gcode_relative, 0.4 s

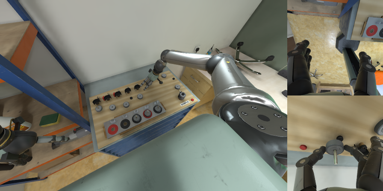R 640 -344 918, 29 15 -94, -35 93 4, 46, tips 0 -33 145, 23 91 137, 0 30 146, -23 96 135. L 347 312 1105, 0 0 -100, 0 -100 0, 126, tips 0 76 145, 23 -74 147, 0 -74 147, -23 -74 147. Base. Camera 121 -32 1555, 52 -25 -81, -43 -90 0

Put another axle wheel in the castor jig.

T1 G91 G1 X-56.8 Y73.2 Z17.5 A0.0 B0.0 C0.0 S31.0
T1 M100 (index) 0.0 -1.7 1.4
T1 M100 (ring) 0.0 -2.0 0.7
